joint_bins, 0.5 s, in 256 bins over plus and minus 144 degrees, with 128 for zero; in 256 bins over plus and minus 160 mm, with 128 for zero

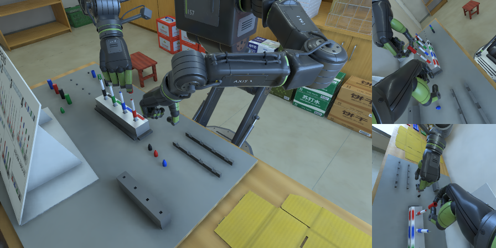R joints 84 16 -78 91 75 -62 15, 497 88 988, 2 4 -100, 50 87 5, 2, tips 18 34 106, 18 58 108, 6 45 63, -10 43 56, -22 41 51. L joints 72 54 -69 93 108 -72 -52, 474 202 925, -1 0 -100, -8 100 0, 9, tips 17 -30 106, 18 -64 108, 6 -43 74, -10 -40 66, -22 -39 60. Torso joints 393. Base. Camera 790 610 1361, -52 -54 -66, -70 72 -3

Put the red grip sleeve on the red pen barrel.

126 129 129 127 131 129 126 0 128 128 128 128 128 128 128 128 128 128 128 128 128 128 128 128 128 128 128 128 128 128 25 128 128 128 128 128 128 128 128 128 128 128 128 128 128 128 128 128 128 128
